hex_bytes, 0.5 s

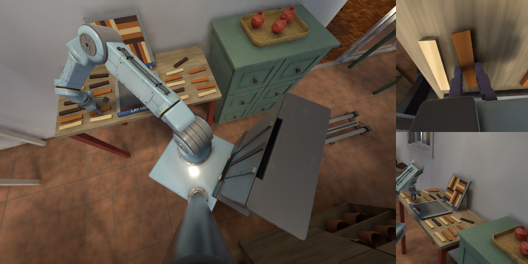R -571 665 392, 0 100 0, -39 -1 92, 22. Camera 685, 0 93 37, 100 0 0

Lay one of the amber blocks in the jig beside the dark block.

7F57FF703800800800FF6
